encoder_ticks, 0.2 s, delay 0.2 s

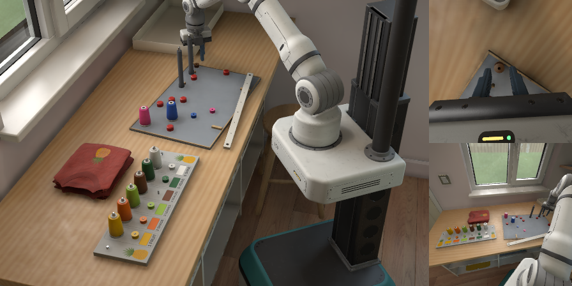R joints 73 51 73 0 55 19, 249 -638 45, 0 -1 -100, -100 4 0, 31. Torso joints 457. Base. Camera 820 1350 1176, -24 -76 -60, -95 32 -2
2883,2634,2877,2043,2677,2263,31,457,0,0,2048

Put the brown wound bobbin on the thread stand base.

2882,2657,2870,2046,2665,2262,31,457,0,0,2048
